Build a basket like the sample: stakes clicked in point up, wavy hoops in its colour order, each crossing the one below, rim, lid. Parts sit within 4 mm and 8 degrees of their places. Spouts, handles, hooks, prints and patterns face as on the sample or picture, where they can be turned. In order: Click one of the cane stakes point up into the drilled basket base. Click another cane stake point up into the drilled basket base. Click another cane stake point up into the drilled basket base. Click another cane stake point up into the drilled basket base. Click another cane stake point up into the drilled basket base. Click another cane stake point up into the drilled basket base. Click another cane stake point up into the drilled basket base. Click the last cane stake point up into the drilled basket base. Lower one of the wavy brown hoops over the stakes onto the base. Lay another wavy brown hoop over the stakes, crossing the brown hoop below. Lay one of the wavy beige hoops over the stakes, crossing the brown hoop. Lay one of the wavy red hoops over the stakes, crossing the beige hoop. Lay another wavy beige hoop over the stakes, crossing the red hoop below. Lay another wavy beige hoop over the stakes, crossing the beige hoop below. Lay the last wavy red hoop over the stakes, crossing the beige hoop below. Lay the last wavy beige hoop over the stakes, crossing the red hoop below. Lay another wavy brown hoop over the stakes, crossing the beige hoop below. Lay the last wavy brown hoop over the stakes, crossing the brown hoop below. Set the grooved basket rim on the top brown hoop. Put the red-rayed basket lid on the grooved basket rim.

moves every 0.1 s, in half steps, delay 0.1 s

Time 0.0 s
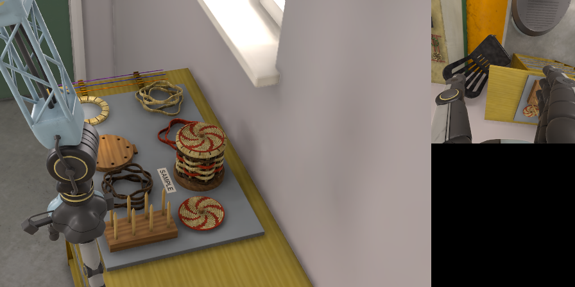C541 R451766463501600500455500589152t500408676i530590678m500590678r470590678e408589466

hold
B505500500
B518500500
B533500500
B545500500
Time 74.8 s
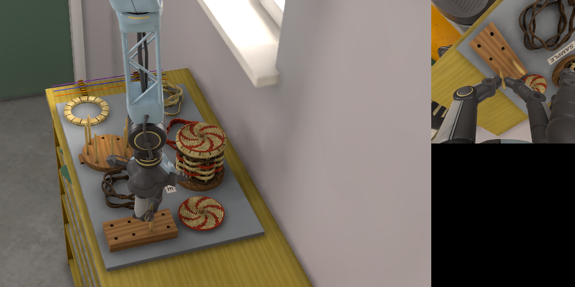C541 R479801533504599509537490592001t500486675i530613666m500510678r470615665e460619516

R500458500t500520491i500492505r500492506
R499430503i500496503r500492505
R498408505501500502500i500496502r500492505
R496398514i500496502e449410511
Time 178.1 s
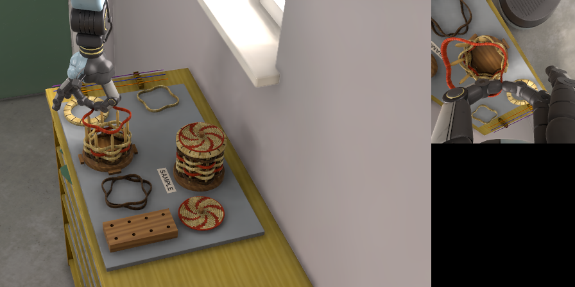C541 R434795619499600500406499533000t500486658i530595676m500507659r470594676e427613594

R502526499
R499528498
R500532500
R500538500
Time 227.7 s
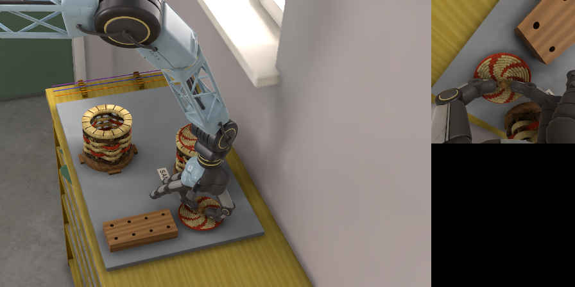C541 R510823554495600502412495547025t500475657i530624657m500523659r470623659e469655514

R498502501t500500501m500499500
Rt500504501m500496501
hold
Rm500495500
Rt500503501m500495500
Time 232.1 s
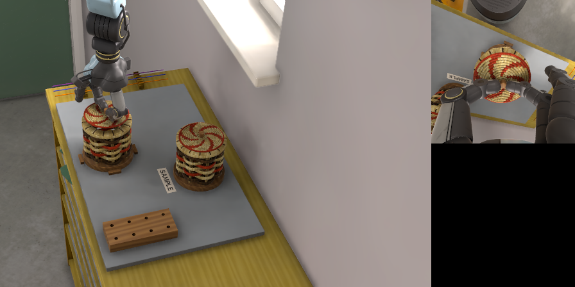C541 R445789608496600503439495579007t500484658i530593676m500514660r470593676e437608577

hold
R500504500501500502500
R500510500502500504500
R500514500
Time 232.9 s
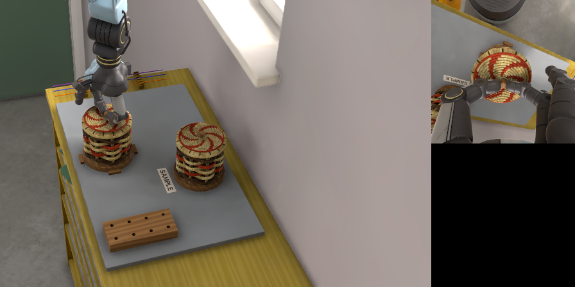C541 R445793608495600504439493579007t500483658i530595676m500514660r470595676e440612577

hold
R500502500t500504498m500492496
Rt500505498m500490495
Rt500504498m500492496
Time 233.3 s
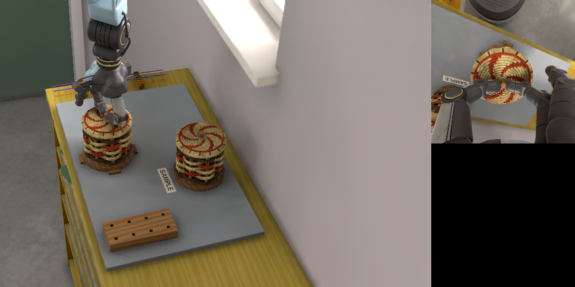C541 R445793608495600504439493579008t500483657i530595676m500515660r470595676e440612577

R500500500t500501500m500497499
R500498500t500499500m500501500
hold
Rt500499500m500501500
Rt500499500m500501500
R500496500t500496500m500503500
R500486500t500492501i500510495m500507499r500510495
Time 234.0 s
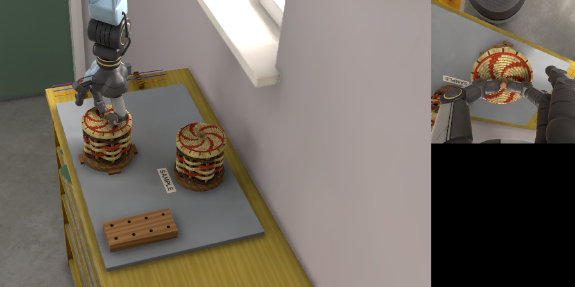C541 R445793608495600505439493579012t500481657i530595676m500517660r470595676e440612577

R500470500t500489501i500517491m500509500r500517491
R500450500t500489501i500517490m500511500r500520488
R499436498t500488500i500516489m500511500r500516489
R499430498t500488504i500514490m500511503r500513490
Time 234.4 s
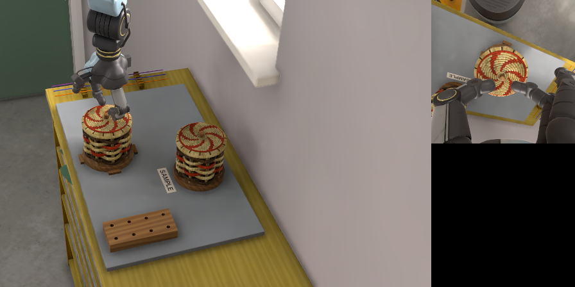C541 R445783608495600505439493579036t500470658i530613666m500529660r470615665e438604572

R500434500t500488509i500511492m500511509r500509493
R500448500m500508508r500506495
R500466500500500500500t500495505i500502498
R500484500t500496503
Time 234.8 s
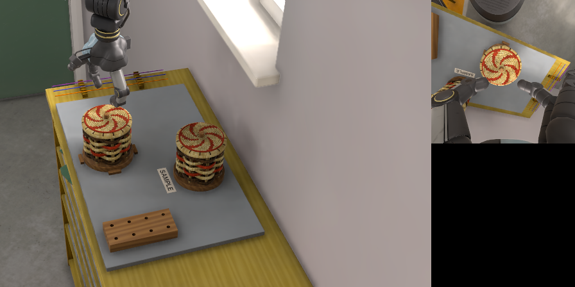C541 R445771608495600505439493579059t500458666i530624658m500540669r470624658e434595566

Rt500497502
Rt500499500
Rt500502498
hold
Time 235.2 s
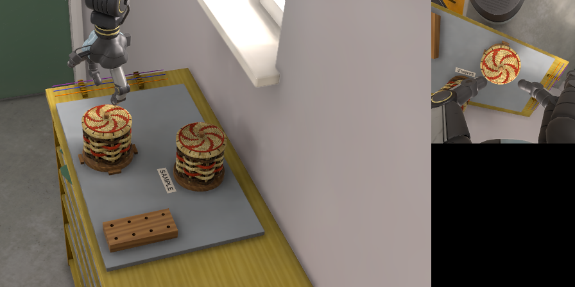C541 R445771608495600505439493579061t500456668i530624657m500540669r470624657e434594565

hold
hold
hold
hold
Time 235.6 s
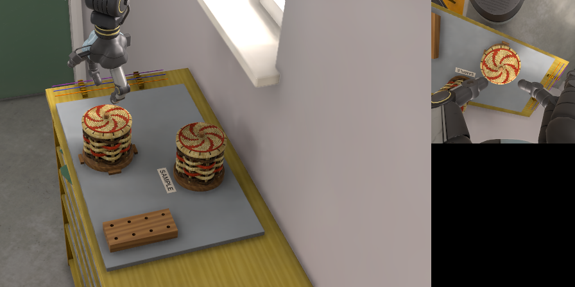C541 R445771608495600505439493579059t500458667i530624657m500540669r470624657e434594565

hold
hold
hold
hold
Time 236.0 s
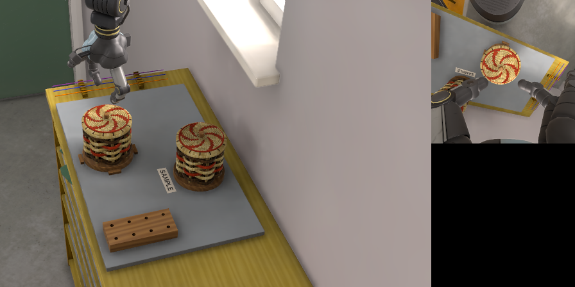C541 R445771608495600505439493579059t500458667i530624657m500540669r470624657e434594565

done
